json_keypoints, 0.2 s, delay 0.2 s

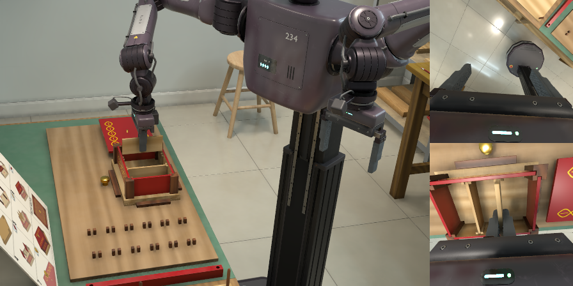R 296 -348 121, 0 -1 -100, -51 -86 0, 5. L 361 363 425, 0 0 -100, 0 -100 0, 110. Base. Camera 1466 938 1103, -67 -57 -48, -67 74 6
{"right": {"points": [295.9, -347.6, 240.7, 302.4, -337.4, 120.6, 289.6, -359.0, 120.8]}, "left": {"points": [361.2, 363.0, 545.0, 360.8, 297.9, 425.0, 360.9, 427.9, 424.9]}, "base": [0.0, 0.0, 0.000]}

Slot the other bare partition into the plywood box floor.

{"right": {"points": [295.8, -348.7, 227.6, 300.5, -340.0, 107.6, 290.4, -357.3, 107.6]}, "left": {"points": [361.1, 362.9, 545.0, 360.6, 297.8, 425.1, 360.7, 427.8, 425.0]}, "base": [-0.1, 0.0, 0.000]}
